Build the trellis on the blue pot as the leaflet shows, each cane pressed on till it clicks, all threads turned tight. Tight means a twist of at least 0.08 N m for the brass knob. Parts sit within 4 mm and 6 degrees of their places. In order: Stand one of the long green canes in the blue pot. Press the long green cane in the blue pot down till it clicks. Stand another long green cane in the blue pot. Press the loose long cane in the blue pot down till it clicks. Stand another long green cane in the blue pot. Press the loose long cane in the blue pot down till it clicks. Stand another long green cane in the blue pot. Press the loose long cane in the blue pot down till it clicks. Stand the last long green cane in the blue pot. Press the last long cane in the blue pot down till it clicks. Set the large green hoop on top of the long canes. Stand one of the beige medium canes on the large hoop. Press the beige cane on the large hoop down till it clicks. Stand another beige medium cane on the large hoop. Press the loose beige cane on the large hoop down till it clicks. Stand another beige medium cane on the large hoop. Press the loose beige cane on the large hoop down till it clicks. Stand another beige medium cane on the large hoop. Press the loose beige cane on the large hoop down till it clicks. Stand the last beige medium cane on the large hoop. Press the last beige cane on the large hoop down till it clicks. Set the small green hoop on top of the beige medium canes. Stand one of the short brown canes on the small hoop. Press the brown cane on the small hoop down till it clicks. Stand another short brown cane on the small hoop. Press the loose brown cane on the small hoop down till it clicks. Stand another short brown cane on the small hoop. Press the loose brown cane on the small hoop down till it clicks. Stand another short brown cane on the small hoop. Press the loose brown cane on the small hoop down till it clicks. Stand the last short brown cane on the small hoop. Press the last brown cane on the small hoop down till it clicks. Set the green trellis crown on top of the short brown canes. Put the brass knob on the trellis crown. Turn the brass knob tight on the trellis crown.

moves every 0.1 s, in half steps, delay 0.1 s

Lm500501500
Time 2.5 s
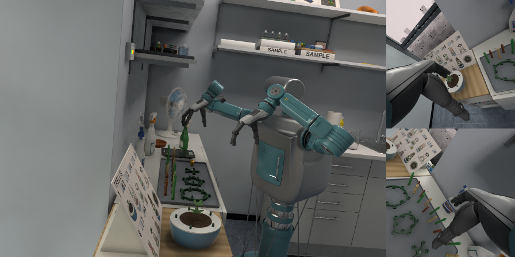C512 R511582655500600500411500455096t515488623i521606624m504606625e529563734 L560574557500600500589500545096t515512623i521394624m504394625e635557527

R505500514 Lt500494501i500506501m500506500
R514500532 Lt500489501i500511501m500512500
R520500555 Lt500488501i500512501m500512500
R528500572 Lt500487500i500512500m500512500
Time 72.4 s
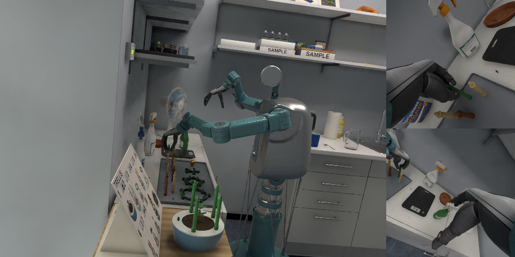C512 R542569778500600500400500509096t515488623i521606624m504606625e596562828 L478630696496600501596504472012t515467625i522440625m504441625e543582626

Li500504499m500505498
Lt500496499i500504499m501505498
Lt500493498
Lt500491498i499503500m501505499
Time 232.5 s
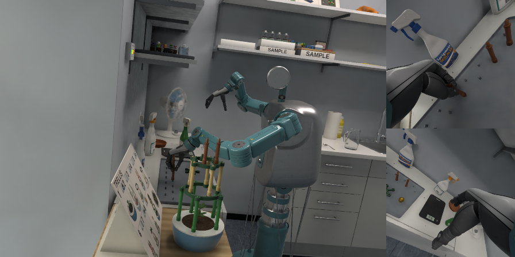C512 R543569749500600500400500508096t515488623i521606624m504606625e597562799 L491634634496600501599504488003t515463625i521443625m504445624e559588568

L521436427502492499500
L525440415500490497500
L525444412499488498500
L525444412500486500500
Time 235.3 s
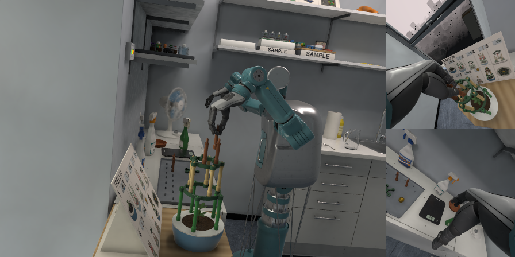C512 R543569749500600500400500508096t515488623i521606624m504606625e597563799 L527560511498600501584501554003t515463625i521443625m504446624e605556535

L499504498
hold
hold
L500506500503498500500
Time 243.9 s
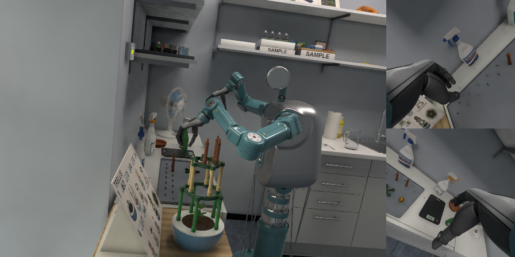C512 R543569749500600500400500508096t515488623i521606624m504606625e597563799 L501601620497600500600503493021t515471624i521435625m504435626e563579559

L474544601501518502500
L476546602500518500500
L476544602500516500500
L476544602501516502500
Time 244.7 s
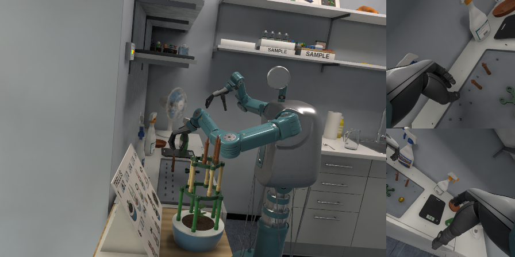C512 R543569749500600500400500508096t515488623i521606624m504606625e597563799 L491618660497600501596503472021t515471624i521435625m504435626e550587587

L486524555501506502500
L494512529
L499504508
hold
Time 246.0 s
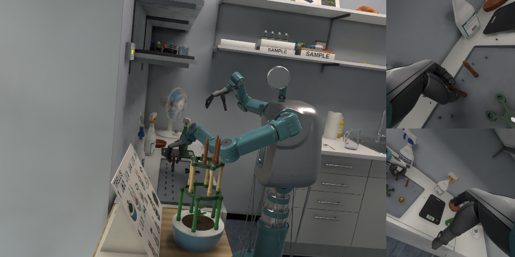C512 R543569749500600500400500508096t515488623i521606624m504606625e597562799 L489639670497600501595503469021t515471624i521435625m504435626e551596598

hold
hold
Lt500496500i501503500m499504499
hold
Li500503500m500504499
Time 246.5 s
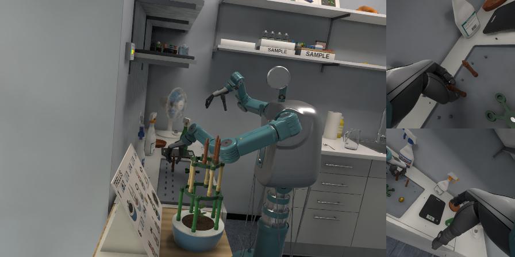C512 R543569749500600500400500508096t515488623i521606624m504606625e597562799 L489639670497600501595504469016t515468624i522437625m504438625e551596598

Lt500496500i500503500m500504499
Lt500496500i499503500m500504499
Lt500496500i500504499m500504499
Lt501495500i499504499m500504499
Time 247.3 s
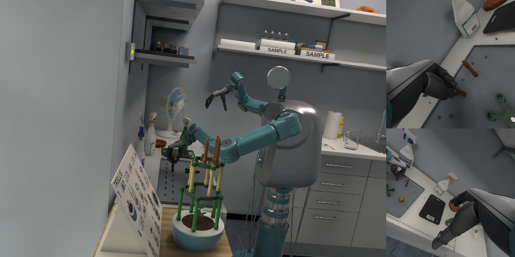C512 R543569749500600500400500508096t515488623i521606624m504606625e597562799 L489639670497600501595504469004t516463625i522443625m505445624e551596598

Lt499490497i499505498
Li499506498m499505498
L500486500t498491497m500506497
L500458497e490478493
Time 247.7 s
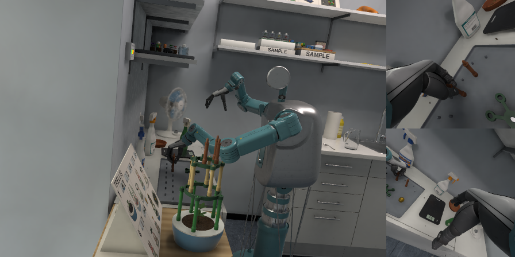C512 R543569749500600500400500508096t515488623i521606624m504606625e597563799 L489639670497600501595503469003t515462625i521443625m504445624e551596598

L503438478500498500500e490470473
L512436442502494499500
L515442412502490499500
L517448398500488500500
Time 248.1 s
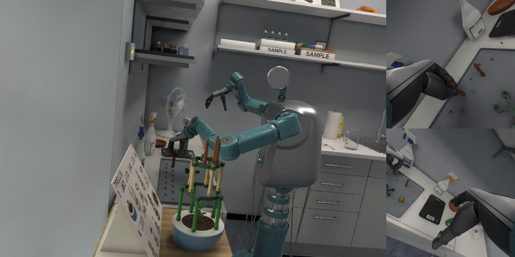C512 R543569749500600500400500508096t515488623i521606624m504606625e597563799 L491626659497600502596504473003t515463625i521444625m504446624e551591588

L519452397499486498500
L519452397499484498500
L519452397500484497500e530470423
L518454395500482497500e534468425
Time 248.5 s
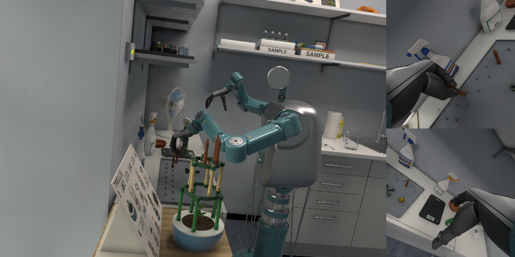C512 R543569749500600500400500508096t515488623i521606624m504606625e597563799 L495615637497600501599503484003t515463625i521444625m504446624e557586571

L518454395500482500500e539468432
L517452398500482500500
L517452398500480497500
L519452397500480497500
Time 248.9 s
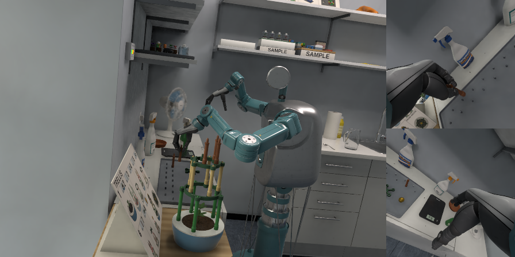C512 R543569749500600500400500508096t515488623i521606624m504606625e597562799 L498606618497600502600504495003t515463625i521444625m504446624e563581560

L519452397500480500500
L519452397500480500500
L517452398499480498500
L517452398499478498500
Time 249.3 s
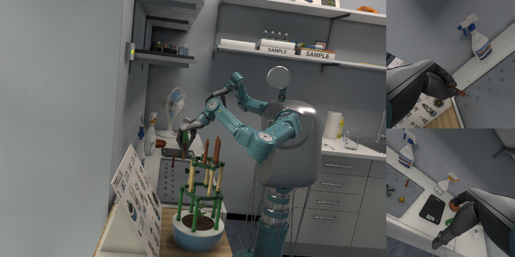C512 R543569749500600500400500508096t515488623i521606624m504606625e597562799 L502595593497600501599503512003t515463625i521444625m504446624e577573546

L519452397502478499500
L519452397502480499500
L518452395500480500500
L517454398499480498500
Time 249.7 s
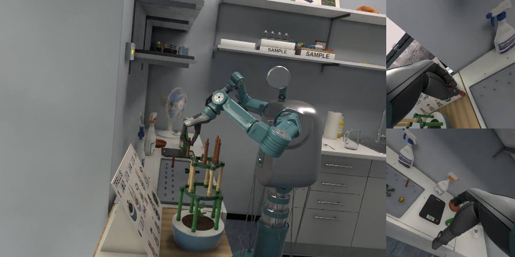C512 R543569749500600500400500508096t515488623i521606624m504606625e597562799 L506585571497600502596502527003t515463625i521444625m504446624e587566540

L517454398499480498500
L519452397500482500500
L519452397500482500500
L519452397500482500500
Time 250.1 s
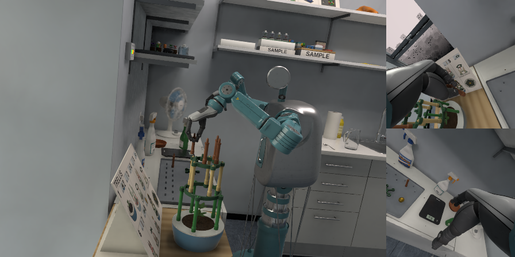C512 R543569749500600500400500508096t515488623i521606624m504606625e597562799 L510574549497600502591502540003t515463625i521444625m504446624e595562537

L517452398500484500500
L517452398499486498500
L517454398499486498500
L517456401500488500500e485488503
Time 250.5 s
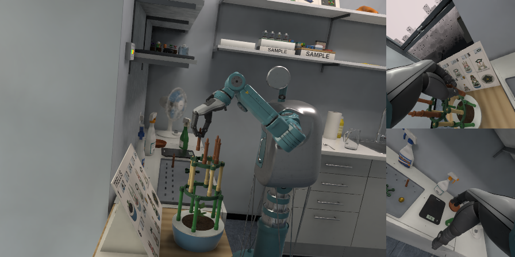C512 R543569749500600500400500508096t515488623i521606624m504606625e597562799 L514564528498600502586501550003t515463625i521444625m504446624e594560537

L515470415498490501500e490488503
L511492437497494500500e500494500
L507506462497496500500
L503506483
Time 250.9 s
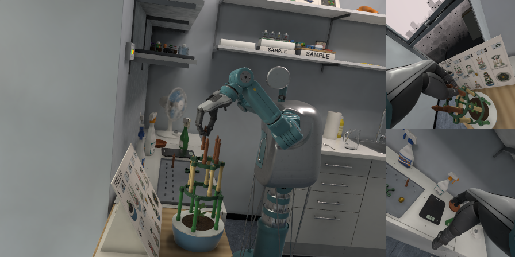C512 R543569749500600500400500508096t515488623i521606624m504606625e597563799 L517561514498600502584501554003t515463625i521444625m504446624e594558537

hold
hold
hold
L500504500
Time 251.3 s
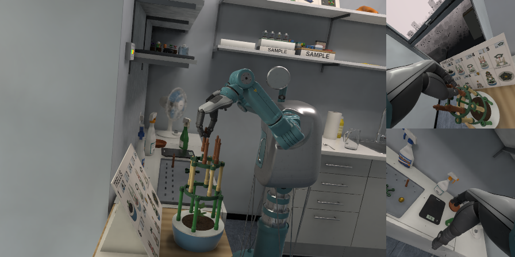C512 R543569749500600500400500508096t515488623i521606624m504606625e597563799 L517561513498600501584501555003t515463625i521444625m504446624e594558537

L500510500499500498500
L500516500
L500516500
L501516502
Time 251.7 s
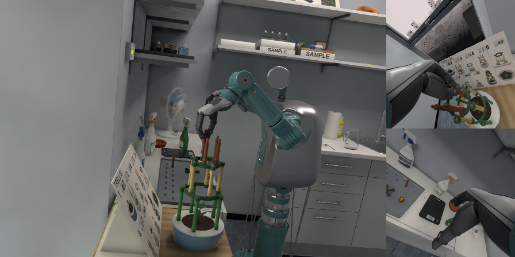C512 R543569749500600500400500508096t515488623i521606624m504606625e597563799 L517564513498600501584501555003t515463625i521444625m504446624e596558537

L501516502
L500510500
hold
hold
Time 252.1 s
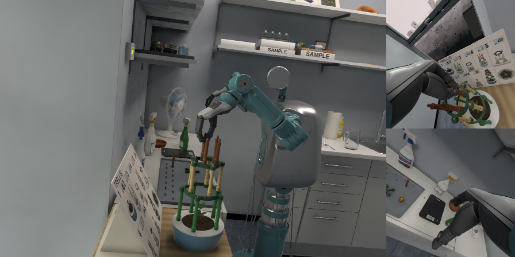C512 R543569749500600500400500508096t515488623i521606624m504606625e597563799 L517566513498600501584501555003t515463625i521444625m504446624e598559536

Lt499499499i500502499m500502499
L500498500t500501500i500501500m500501500
L500496500i500499500m500499500
Lt501500500i500498500m500498500
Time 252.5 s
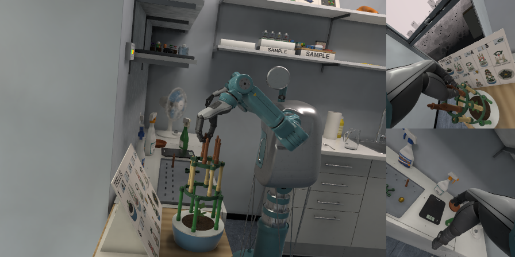C512 R543569749500600500400500508096t515488623i521606624m504606625e597563799 L517566513498600501584501555006t514465625i521443625m504446624e597559536

L500496500t500501500i500497500m500497500
Lt500502500i500496500m500497500
L500496500t500506499i500494500m500493500
L500494500t500504499i500496500m500495501
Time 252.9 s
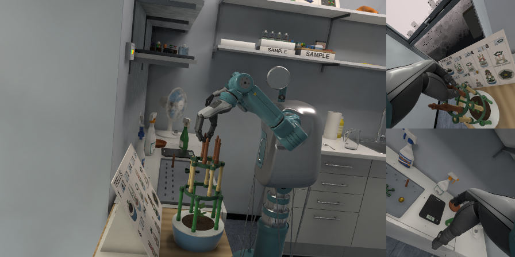C512 R543569749500600500400500508096t515488623i521606624m504606625e597563799 L517565513498600501584501555010t515466625i521440625m504442624e597558536

L500488500497500502500i500499500
L499484498494500502500
L499482498
L498484501t500499500
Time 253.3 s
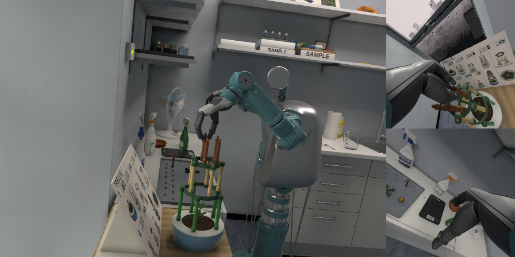C512 R543569749500600500400500508096t515488623i521606624m504606625e597563799 L517562513497600498584503555017t515470624i521438625m504438625e595558537

L500490500
hold
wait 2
Lt500495500i500504500m500504500
hold
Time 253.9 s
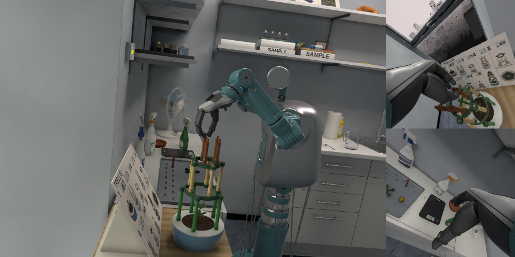C512 R543569749500600500400500508096t515488623i521606624m504606625e597563799 L517561513497600498584503555016t515469624i521438625m504438625e594558537

Lt500495500i500504500m500504500
Lt500495500i500504500m500504500
Lt500496500i500504500m500504500
Lt500496500i500504500m500504500
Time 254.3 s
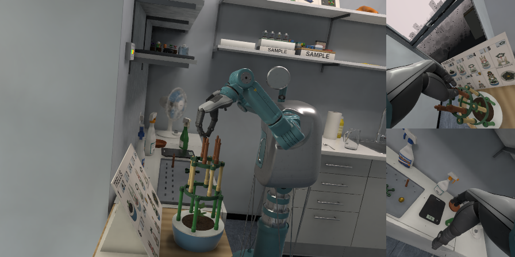C512 R543569749500600500400500508096t515488623i521606624m504606625e597563799 L517561513497600498584503555004t515462624i521443625m504443625e594558537

Lt500495500i500504500m500504500
Lt500501500i500505500m501504500
Lt500496498i499501499m501500499
Li499501499
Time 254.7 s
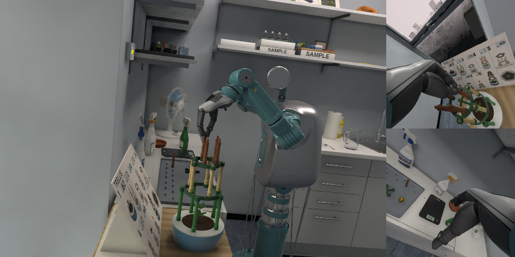C512 R543569749500600500400500508096t515488623i521606624m504606625e597563799 L517561513497600498584503555000t515462625i522447626m504447625e594558537

L500502500t501493498i499502499m500501499
L500504500m500503500
L500508500
L499514498
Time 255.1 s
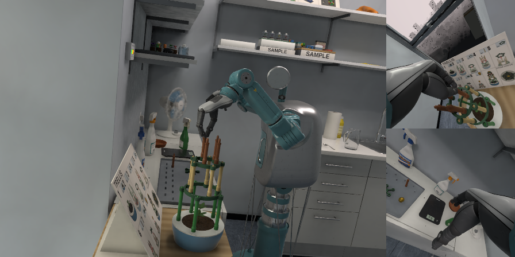C512 R543569749500600500400500508096t515488623i521606624m504606625e597563799 L517561513497600498584503555000t515460624i521446626m504446625e595558537

L499520498
L499526498
L498530497
L496532495
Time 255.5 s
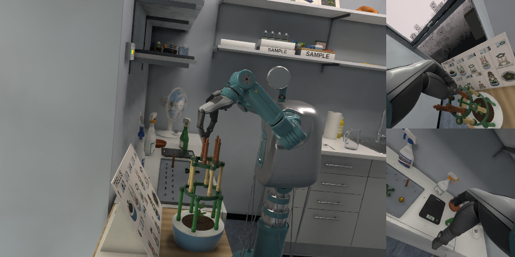C512 R544569749500600500400500508096t515488623i521606624m504606625e597563799 L517562513496600497584505555000t516461625i521447625m504447624e596558537

L496536495
L496538495
L496532495
L498522497
